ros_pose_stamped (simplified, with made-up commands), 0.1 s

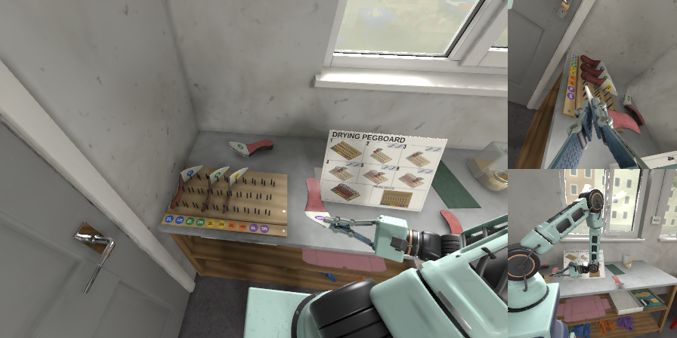R 307 -56 189, 35 88 -33, 64 3 76, 3. Base. Head 6 49. Camera -2 143 763, 66 7 -75, 10 -99 0
pose: {position: {x: 0.3073, y: -0.0558, z: 0.1890}, orientation: {x: -0.394, y: -0.714, z: -0.574, w: 0.071}}
gripper: {position: 0.0028}
base: {forward: 0.0000, left: 0.0000, turn_left: 0.000}
head: {pan: 0.101, tilt: 0.852}

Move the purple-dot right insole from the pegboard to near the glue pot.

pose: {position: {x: 0.3072, y: -0.0559, z: 0.1892}, orientation: {x: -0.394, y: -0.714, z: -0.574, w: 0.070}}
gripper: {position: 0.0000}
base: {forward: 0.0000, left: -0.0083, turn_left: 0.000}
head: {pan: 0.098, tilt: 0.850}
